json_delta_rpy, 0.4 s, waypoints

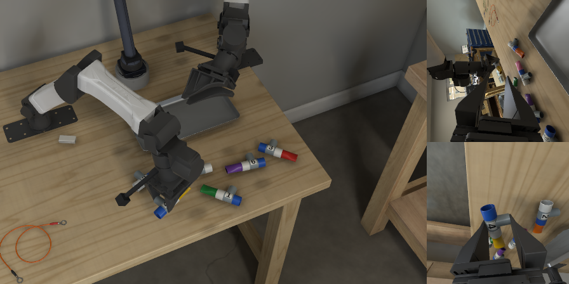R 486 -108 868, 2 14 -99, -92 -38 -7, 45. L 283 52 976, 51 -75 -42, -11 43 -90, 34. Camera 1246 -395 2139, -54 30 -78, 44 90 4

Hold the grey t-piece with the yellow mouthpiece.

{"right": {"position": {"x": -85.2, "y": 19.1, "z": 35.0}, "rotation": {"roll": 13.7, "pitch": 2.7, "yaw": 8.0}, "grip": 0.55}, "left": {"position": {"x": 22.7, "y": -33.3, "z": -20.0}, "rotation": {"roll": -0.3, "pitch": 0.0, "yaw": 0.1}}}
